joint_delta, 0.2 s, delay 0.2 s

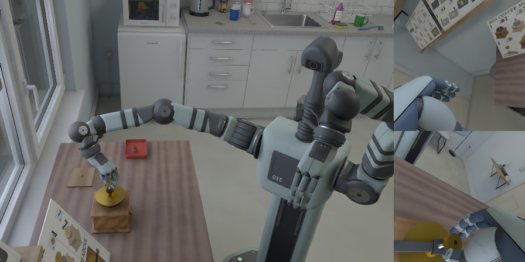R joints 125 54 5 41 -30 -102 -101, 452 -512 187, -1 0 -100, -8 100 0, 19, tips 13 24 104, 20 55 106, 5 56 105, -9 36 47. L joints 170 10 52 75 75 -48 -33, 452 109 505, 0 0 -100, -100 0 0, 81, tips 13 10 103, 18 -89 104, 3 -89 105, -11 -90 102. Torso joints 647. Base. Camera 1088 230 1023, -71 -45 -54, -57 82 7

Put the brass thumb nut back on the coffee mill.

R496504502499500500496485t501517495i499492498m500491497r500500500 B500500500
